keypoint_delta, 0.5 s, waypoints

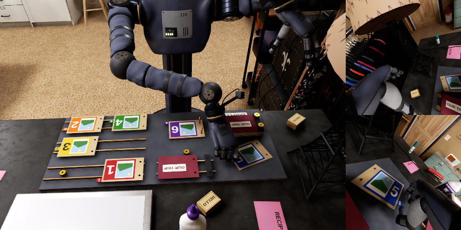R 153 711 568, 0 100 0, 38 0 -92, 13, tips 17 27 106, 17 67 108, 7 43 74, -10 40 66, -21 39 59. L 340 422 711, 0 100 0, -76 0 65, 96, tips 15 12 123, 21 -106 124, 4 -106 125, -13 -107 122, -28 -104 102. Base. Camera 1491, -2 68 74, 100 4 0

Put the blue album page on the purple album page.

R499516500502499496498499504t500500500i499500500m500500500r500500500l500500499 L500500500 B500500500
